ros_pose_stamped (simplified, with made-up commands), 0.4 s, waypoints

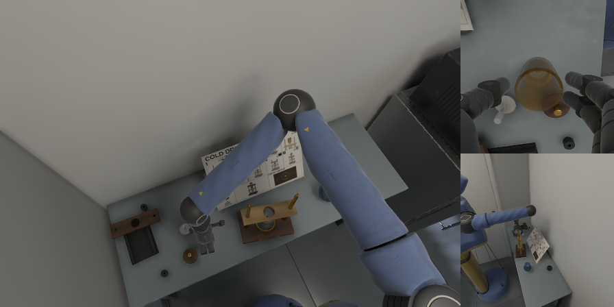R 599 41 97, 0 0 -100, -92 39 0, 74, tips 0 -49 176, 15 48 178, -15 48 178. Base. Camera 322 87 1342, 39 -25 -89, -56 -83 -1
pose: {position: {x: 0.5989, y: 0.0406, z: 0.0966}, orientation: {x: 0.553, y: -0.833, z: -0.001, w: 0.001}}
gripper: {position: 0.0742}
thumb: {thumb_x: 0.0000, thumb_y: -0.0490, thumb_z: 0.1763}
index: {index_x: 0.0152, index_y: 0.0476, index_z: 0.1780}
middle: {middle_x: -0.0152, middle_y: 0.0477, middle_z: 0.1778}
base: {forward: 0.0000, left: 0.0000, turn_left: 0.000}

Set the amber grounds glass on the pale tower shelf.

pose: {position: {x: 0.5988, y: 0.0406, z: 0.0967}, orientation: {x: 0.553, y: -0.833, z: -0.001, w: 0.001}}
gripper: {position: 0.0580}
thumb: {thumb_x: 0.0000, thumb_y: -0.0403, thumb_z: 0.1763}
index: {index_x: 0.0152, index_y: 0.0390, index_z: 0.1780}
middle: {middle_x: -0.0152, middle_y: 0.0391, middle_z: 0.1778}
base: {forward: 0.0000, left: 0.0002, turn_left: 0.000}
